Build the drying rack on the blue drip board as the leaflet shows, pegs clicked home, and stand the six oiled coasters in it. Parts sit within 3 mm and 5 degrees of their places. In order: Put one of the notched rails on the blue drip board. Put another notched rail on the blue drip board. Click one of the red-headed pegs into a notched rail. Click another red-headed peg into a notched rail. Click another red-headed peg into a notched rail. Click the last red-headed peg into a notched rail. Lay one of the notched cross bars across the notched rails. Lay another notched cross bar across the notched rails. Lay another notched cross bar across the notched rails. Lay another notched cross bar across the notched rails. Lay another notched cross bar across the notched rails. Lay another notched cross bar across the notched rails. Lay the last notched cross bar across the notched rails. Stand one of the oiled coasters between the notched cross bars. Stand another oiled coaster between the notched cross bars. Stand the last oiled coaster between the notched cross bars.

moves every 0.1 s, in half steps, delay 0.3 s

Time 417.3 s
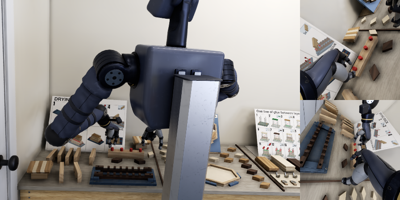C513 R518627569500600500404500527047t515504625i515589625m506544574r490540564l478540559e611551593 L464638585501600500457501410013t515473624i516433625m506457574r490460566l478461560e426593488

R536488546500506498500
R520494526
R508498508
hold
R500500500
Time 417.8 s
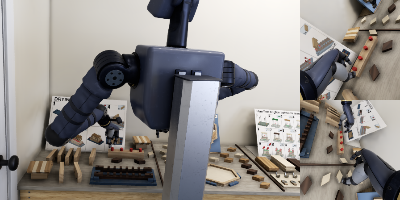C513 R534623590500600500408500538047t515504625i515589625m506544574r490540566l478539560e628538586 L464638585501600500457500410015t515474624i515432625m506457574r490460566l478461560e426593488

hold
hold
L500514500
L502526498t500495500i500503500
L502526498t500494500i500504500
L500516500i500504500
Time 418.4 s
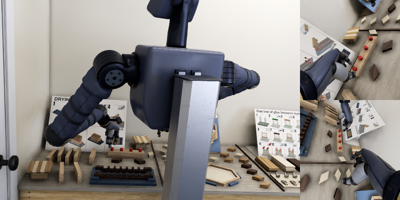C513 R535623591500600500408500538047t515504625i515589625m506544574r490540566l478539560e629538585 L464638585500600500457501410015t515474624i515432625m506457574r490460566l478461560e426593488

L500508500t500495500i500505500
Lt500496500i500505500
L500500500502502502500t500496500
Lt500499500i500501500
L500500498500500500500t500494498i501505498m500500499r500500499l501500499
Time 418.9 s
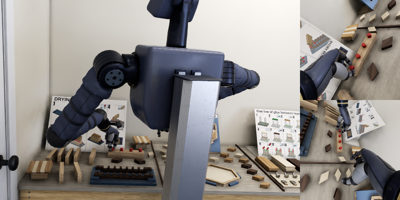C513 R535623591500600500408500538047t515504625i515589625m506544574r490540566l478539560e628538586 L464643585501600500457500410006t515468625i515437625m506457574r490460566l478461560e428594488

L500498498t501489496i502511496m500500497r500500497l501500497
L500482500t501486495i502514495
L500464500m500500497r500500497
L500450500m500500497r500500497l501500497
L498444496m500500497
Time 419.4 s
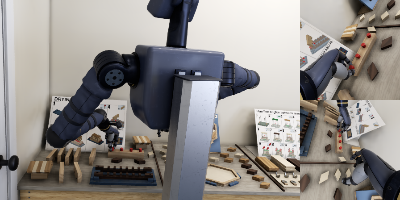C513 R535623591501600500408500538047t515504625i515589625m506544574r490540566l478539560e628538586 L464643584500600501457501410003t515466624i516440625m506457573r490460564l479461558e428594488

L494446476m500500497r500500497
L492452450500504500500m500500497r500500497l500500498
L486464414498518500500
L480476388498534500500t502487496m500500497r500499497l500500498
L478490378500542500500
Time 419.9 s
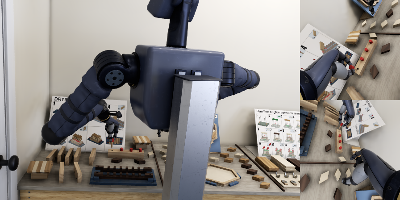C513 R535623591500600500408500538047t515504625i515589625m506544574r490540566l478539560e628538586 L463629581500600501456501410002t515465624i516440625m506456568r490460560l480461555e424591487

L480502378500546498500m500500497l500499499
L482516384498548498500
L482526396498542500500m500499498r499499499l500499499
L488534430498526500500
L494536466498510498500
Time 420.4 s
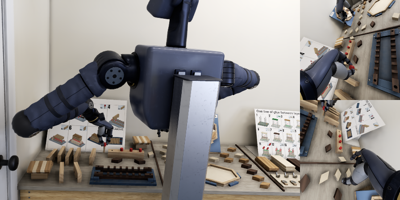C513 R535623591500600500408500538047t515504625i515589625m506544574r490540566l478539560e628538586 L458625550500600501428501430002t515465624i516440625m507456564r491459557l479460552e409577464

L496526486r500498499l500499499
L498510496500502500500
L500504500
hold
hold
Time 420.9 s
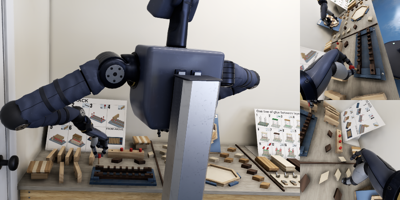C513 R535623591500600500408500538047t515504625i515589625m506544574r490540566l478539560e628538586 L456633536500600500418501443003t515465624i516440625m507455563r490458556l478459551e405567454

hold
L498502498
L498506498500500498500
L498510498
L500512498502500498500
L500510498
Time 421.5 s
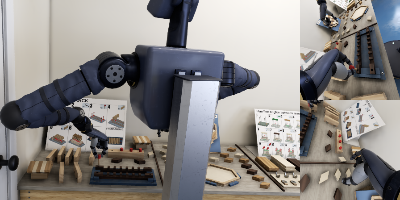C513 R535623591501600500408500538047t515504625i515589625m506544574r490540566l478539560e628538586 L456633536500600500417501444003t515465624i516440625m507455563r490457556l478459551e405567454

L500510500
L500506500
hold
hold
L500512500t502483494i503517494
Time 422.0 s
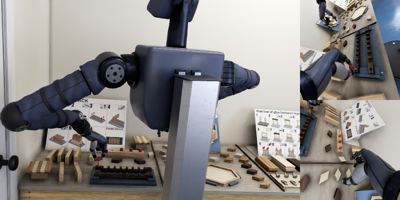C513 R535623591500600500408500538047t515504625i515589625m506544574r490540566l478539560e628538586 L456636536502600501417502444003t515465624i516440625m507455563r490457556l478459551e406568453

L500524500t504470486i506530486m500500501r500500501l500500501
L500528500t506460477i509539476
L500532498t507459477i509539476
L500532498t506460477m500500499r500500499l500499500
L500532498498500500500i509540475
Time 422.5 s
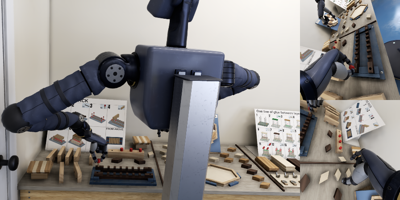C513 R535623591500600500408500538047t515504625i515589625m506544574r490540566l478539560e628538586 L456639536502600501417502444002t515464624i516440625m507455563r490457556l478459551e406569454

L500524498
R498500502
L500514498
hold
L500512498t504469485i506532484
L500508498t501489496i502512496
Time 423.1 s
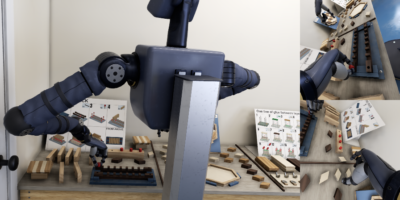C513 R535623591500600500408500538047t515504625i515589625m506544574r490540566l478539560e628538586 L456643536502600502417503444001t515463623i516440625m507455563r490457556l478458551e408572454

L500502498t500501500i500499500
L500500498t500502500i499498500
L500496500t500503500i499497500
L502478502t500503500i500496500
L506460510t500509500i500493500m500501505r500502504l501502503
L522452534t500507500i500495500m500501504r500501504l500501503
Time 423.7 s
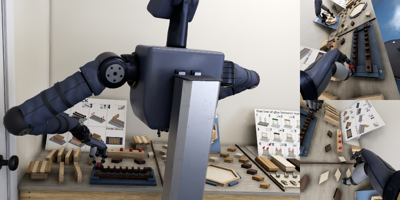C513 R535623591500600500408500538047t515504625i515589625m506544574r490540566l478539560e628538586 L456643536502600501417502444004t515466624i516438625m507455563r490457556l478458551e408571454

L540452562i500498500m500501509r500502507l500501504
L554464582
L560474594m499500506r500500504l501502504
L562482598t500500501r500500502
L562490596500500502500m500500502r500500502l501501503
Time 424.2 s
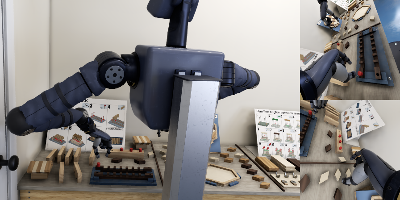C513 R535623591501600500408500538047t515504625i515589625m506544574r490540566l478539560e628538586 L461633543502600501417502444015t515474624i515432625m507457568r490459560l478459554e408574460

L564498596
L562506596r500500502
L558518590l500500501
L552528578
L534534550
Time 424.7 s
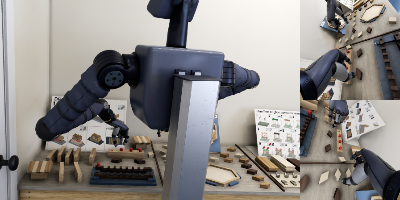C513 R535623591501600500408500538047t515504625i515589625m506544574r490540566l478539560e628538586 L478629570501600500417501444015t515474625i515432625m506457574r490459565l479461559e420588489

L514534522
L502524504
L498510498
L500504500
hold
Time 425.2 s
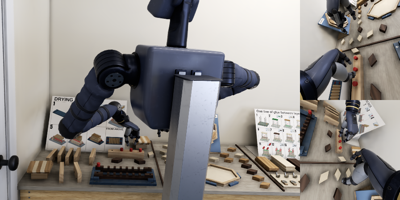C513 R535623591500600500408500538047t515504625i515589625m506544574r490540566l478539560e628538586 L489637588501600500417501444015t515474625i516432625m507457574r490459566l478461560e433592505

hold
hold
hold
hold
hold
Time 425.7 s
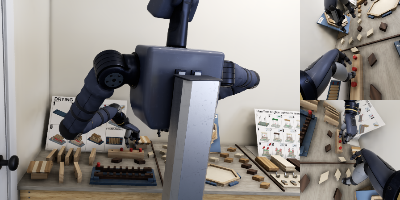C513 R535623591500600500408500538047t515504625i515589625m506544574r490540566l478539560e628538586 L489638588501600501417501444015t515474625i516432625m507457574r490459566l478461560e433593505

L498514498
L498526498498498502500t500495500i499503500
L498524498t500494500i499504500
L500516500t500494500i500504500
Lt500495500i500505500
